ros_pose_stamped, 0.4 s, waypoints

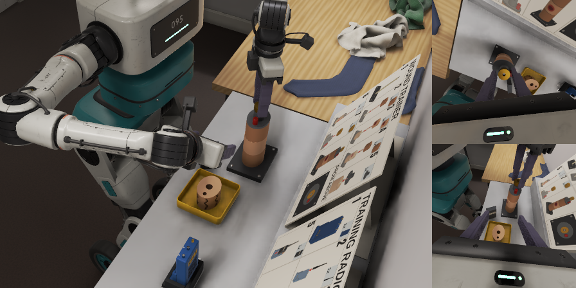R 421 -229 226, -13 76 -64, 99 16 -1, 80. L 432 -32 205, 0 0 -100, 67 -74 0, 40. Base. Camera 855 -932 1071, -36 60 -72, 83 56 5
right_pose: {position: {x: 0.4208, y: -0.2294, z: 0.2263}, orientation: {x: -0.588, y: -0.689, z: -0.273, w: 0.324}}
right_gripper: {position: 0.0801}
left_pose: {position: {x: 0.4316, y: -0.0318, z: 0.2049}, orientation: {x: 0.933, y: 0.359, z: -0.001, w: 0.001}}
left_gripper: {position: 0.0399}
base: {forward: 0.0000, left: 0.0000, turn_left: 0.000}

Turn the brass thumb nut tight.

right_pose: {position: {x: 0.4207, y: -0.2292, z: 0.2262}, orientation: {x: -0.588, y: -0.690, z: -0.272, w: 0.323}}
left_pose: {position: {x: 0.4314, y: -0.0319, z: 0.2047}, orientation: {x: 0.724, y: 0.690, z: 0.000, w: -0.001}}
left_gripper: {position: 0.0000}
base: {forward: -0.0001, left: 0.0000, turn_left: 0.000}
